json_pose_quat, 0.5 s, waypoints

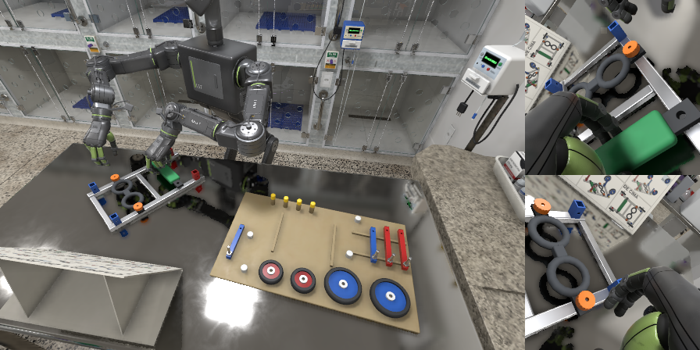R 530 -121 89, 2 2 -100, 92 38 2, 44, tips 15 17 124, 24 76 125, 6 76 125, -10 41 66, -22 39 60. L 438 37 48, -1 2 -100, -97 23 1, 34, tips 15 -20 124, 24 -69 125, 6 -69 125, -10 -43 56, -22 -42 51. Base. Camera 870 755 725, -61 -39 -69, -54 84 1
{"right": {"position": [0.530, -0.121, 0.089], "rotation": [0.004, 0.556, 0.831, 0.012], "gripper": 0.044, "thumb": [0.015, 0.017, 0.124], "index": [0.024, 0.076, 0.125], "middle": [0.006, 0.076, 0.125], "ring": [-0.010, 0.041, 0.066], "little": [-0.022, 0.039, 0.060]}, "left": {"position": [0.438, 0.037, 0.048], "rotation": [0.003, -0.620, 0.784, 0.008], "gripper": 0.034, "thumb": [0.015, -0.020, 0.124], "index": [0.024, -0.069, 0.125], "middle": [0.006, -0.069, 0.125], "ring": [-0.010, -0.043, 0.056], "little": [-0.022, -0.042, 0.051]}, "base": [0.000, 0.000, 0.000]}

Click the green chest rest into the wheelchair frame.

{"right": {"position": [0.531, -0.121, 0.089], "thumb": [0.014, 0.017, 0.124], "index": [0.024, 0.077, 0.125], "little": [-0.021, 0.039, 0.060]}, "left": {"position": [0.439, 0.035, 0.037], "rotation": [0.004, -0.620, 0.784, 0.014], "gripper": 0.019, "thumb": [0.018, -0.048, 0.116], "index": [0.022, -0.054, 0.121], "middle": [0.006, -0.054, 0.120], "ring": [-0.010, -0.044, 0.056], "little": [-0.021, -0.042, 0.051]}}
